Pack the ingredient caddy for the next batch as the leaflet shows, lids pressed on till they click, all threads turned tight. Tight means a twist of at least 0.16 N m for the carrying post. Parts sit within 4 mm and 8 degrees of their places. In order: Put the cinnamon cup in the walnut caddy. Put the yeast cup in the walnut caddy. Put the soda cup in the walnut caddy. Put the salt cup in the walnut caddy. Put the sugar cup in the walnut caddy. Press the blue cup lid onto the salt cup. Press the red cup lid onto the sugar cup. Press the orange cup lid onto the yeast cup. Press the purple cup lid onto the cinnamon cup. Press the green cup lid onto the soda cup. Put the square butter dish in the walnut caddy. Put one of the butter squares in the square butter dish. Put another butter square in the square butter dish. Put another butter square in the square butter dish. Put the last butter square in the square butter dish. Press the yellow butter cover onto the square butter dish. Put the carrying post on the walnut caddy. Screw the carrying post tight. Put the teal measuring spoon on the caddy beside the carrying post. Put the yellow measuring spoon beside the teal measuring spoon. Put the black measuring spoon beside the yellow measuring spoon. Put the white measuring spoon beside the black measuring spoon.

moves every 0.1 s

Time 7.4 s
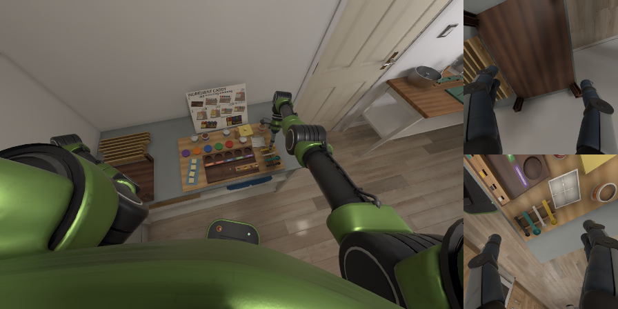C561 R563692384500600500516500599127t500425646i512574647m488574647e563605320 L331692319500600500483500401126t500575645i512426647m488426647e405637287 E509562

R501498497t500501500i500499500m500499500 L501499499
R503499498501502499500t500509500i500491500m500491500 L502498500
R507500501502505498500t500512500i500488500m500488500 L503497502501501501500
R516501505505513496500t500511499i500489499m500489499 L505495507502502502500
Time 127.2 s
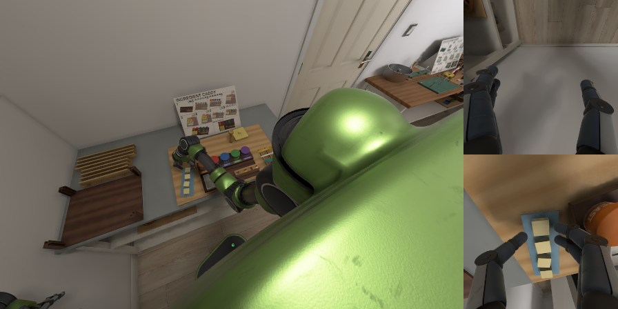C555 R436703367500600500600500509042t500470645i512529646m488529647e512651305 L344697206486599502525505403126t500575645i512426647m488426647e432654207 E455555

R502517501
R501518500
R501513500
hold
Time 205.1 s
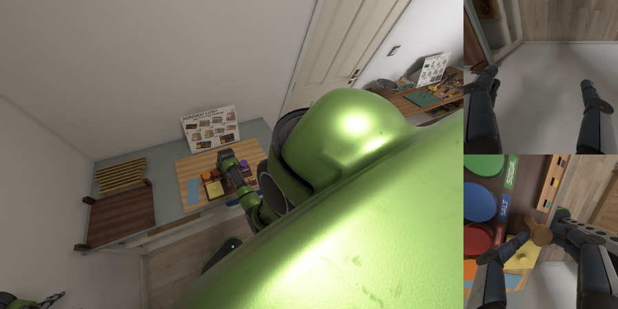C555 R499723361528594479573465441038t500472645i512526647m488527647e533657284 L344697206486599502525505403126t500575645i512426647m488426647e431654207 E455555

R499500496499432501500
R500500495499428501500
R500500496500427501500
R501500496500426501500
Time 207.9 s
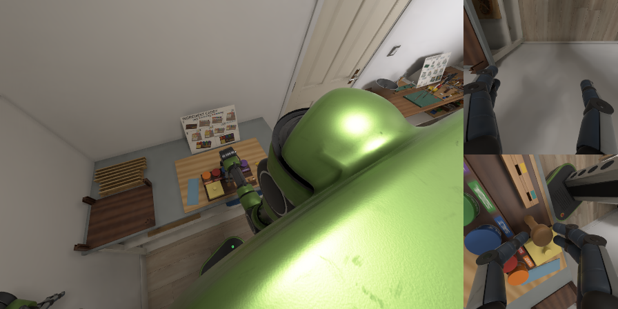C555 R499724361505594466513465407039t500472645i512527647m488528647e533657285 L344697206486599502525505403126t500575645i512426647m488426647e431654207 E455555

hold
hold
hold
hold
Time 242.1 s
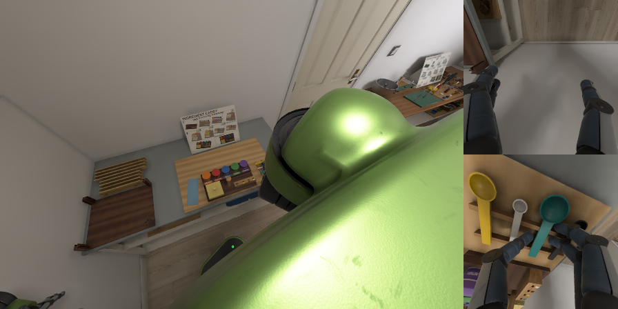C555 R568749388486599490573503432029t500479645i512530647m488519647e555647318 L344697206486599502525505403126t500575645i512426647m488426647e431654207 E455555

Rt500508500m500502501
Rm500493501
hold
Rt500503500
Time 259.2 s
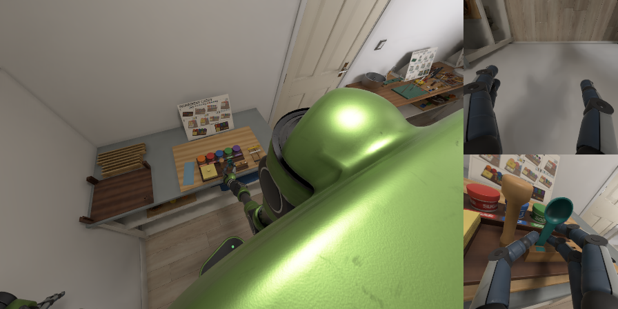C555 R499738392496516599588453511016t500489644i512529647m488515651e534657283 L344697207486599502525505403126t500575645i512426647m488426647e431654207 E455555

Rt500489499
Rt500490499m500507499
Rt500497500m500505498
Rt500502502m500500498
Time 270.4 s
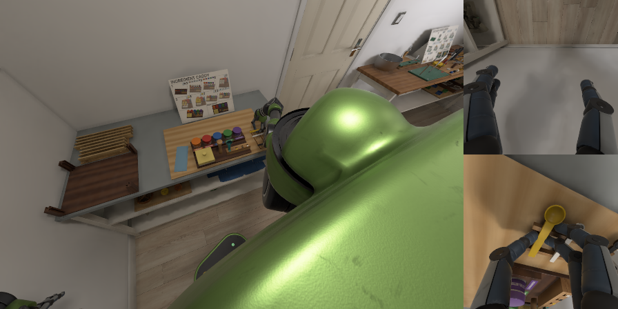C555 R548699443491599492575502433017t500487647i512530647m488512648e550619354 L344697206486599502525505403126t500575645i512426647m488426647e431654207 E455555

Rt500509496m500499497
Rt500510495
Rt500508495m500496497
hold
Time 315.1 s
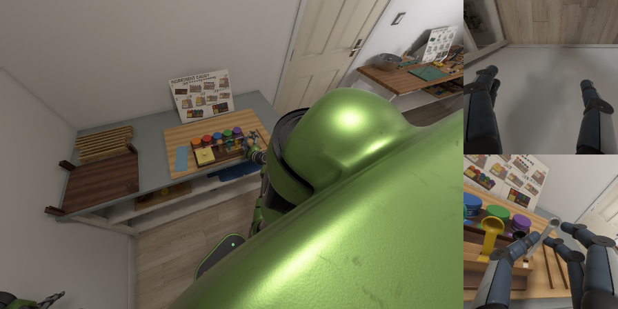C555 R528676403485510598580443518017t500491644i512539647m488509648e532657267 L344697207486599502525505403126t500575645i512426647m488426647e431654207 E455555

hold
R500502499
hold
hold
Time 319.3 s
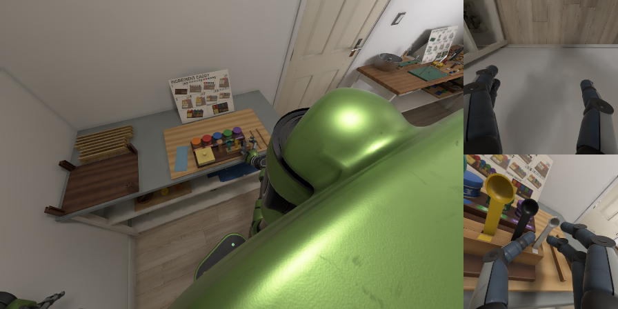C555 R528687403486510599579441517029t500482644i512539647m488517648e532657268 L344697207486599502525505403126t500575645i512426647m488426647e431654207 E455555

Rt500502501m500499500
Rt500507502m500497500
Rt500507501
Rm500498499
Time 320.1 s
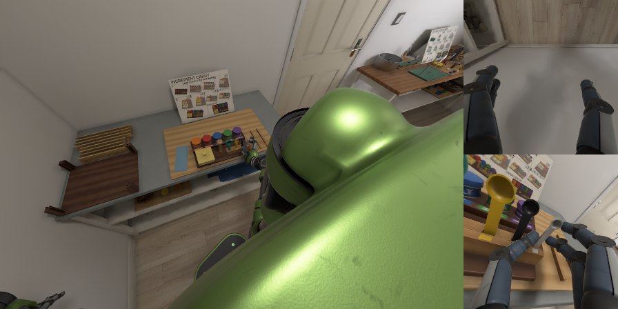C555 R528687402486510599579441517021t500489645i512539647m488514647e532657267 L344697206486599502525505403126t500575645i512426647m488426647e431654207 E455555

R504497478
R503497477
R503498483
R502499490
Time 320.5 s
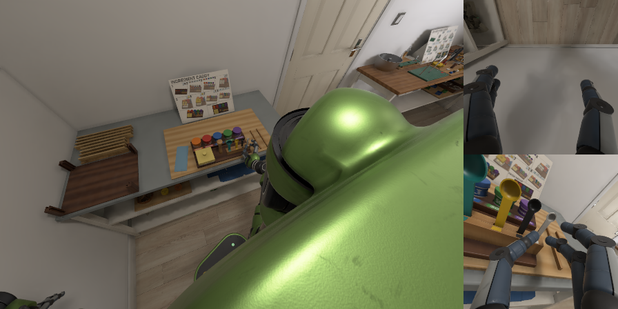C555 R529686396486510599579441517021t500489645i512539647m488514647e530656262 L344697207486599502525505403126t500575645i512426647m488426647e431654207 E455555

hold
hold
Rm500501500
hold
R502497498t500483500i500487500m500512500
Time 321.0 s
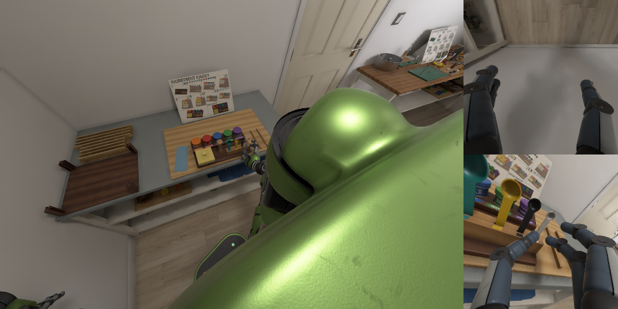C555 R529686395486510599579441517021t500489645i512539647m488515647e530655261 L344697207486599502525505403126t500575645i512426647m488426647e431654207 E455555

R505494494t500475500i500496500m500520500
R511488488t500475500i500501500m500521500
R518480479
R524472473
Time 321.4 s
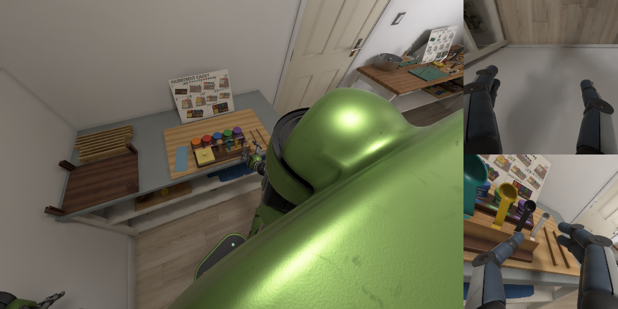C555 R532683392486510599579441517056t500463646i512536647m488535647e528655259 L344697206486599502525505403126t500575645i512426647m488426647e431654207 E455555

R527469469t500498500
R525471472
R520477478
R514485486
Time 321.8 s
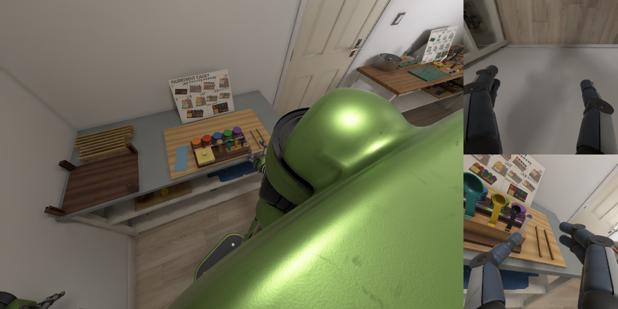C555 R539674383486510599579441517060t500461646i512537647m488538647e521653255 L344697207486599502525505403126t500575645i512426647m488426647e431654208 E455555

hold
hold
R502499499
hold
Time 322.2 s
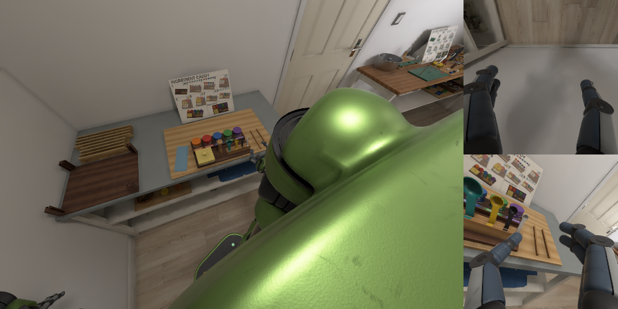C555 R541672381486510599579441517060t500461646i512537647m488538647e520653255 L344697207486599502525505403126t500575645i512426647m488426647e431654207 E455555

hold
hold
hold
hold
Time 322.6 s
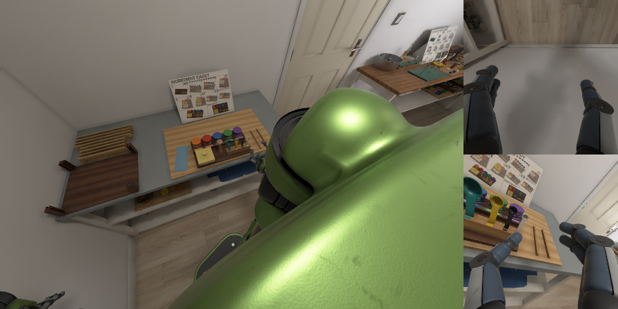C555 R541672381486510599579441517060t500461646i512537647m488538647e520653255 L344697207486599502525505403126t500575645i512426647m488426647e431654207 E455555

hold
hold
hold
hold
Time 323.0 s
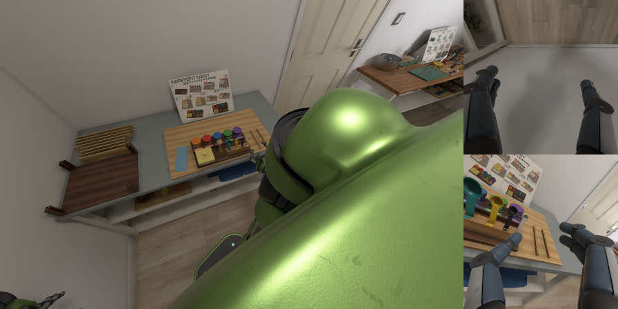C555 R541672381486510599579441517060t500461646i512537647m488538647e520653255 L344697207486599502525505403126t500575645i512426647m488426647e431654207 E455555

done
